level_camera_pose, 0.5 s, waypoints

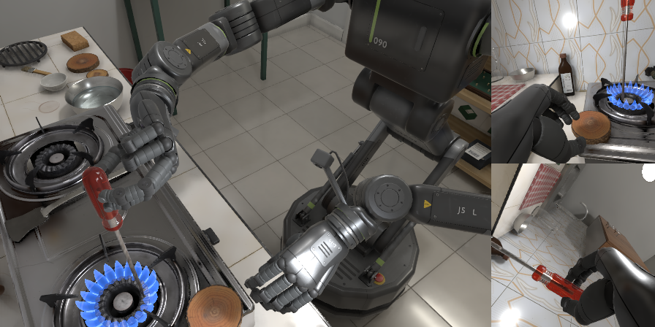R -166 329 279, -61 2 -79, 79 0 -61, 17, tips 16 31 124, 24 63 126, 6 63 126, -10 43 56, -22 41 51. L 19 542 280, -64 77 1, 45 36 82, 26, tips 15 -26 124, 21 -67 125, 4 -68 125, -13 -68 122, -28 -70 109. Base. Camera 683, 0 72 70, 100 1 0
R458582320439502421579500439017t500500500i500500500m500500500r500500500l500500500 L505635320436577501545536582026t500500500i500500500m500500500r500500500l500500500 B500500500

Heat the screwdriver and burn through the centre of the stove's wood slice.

R458585320439503421579499439003t503524491i498487496m499488495l501499501 Lt500501500
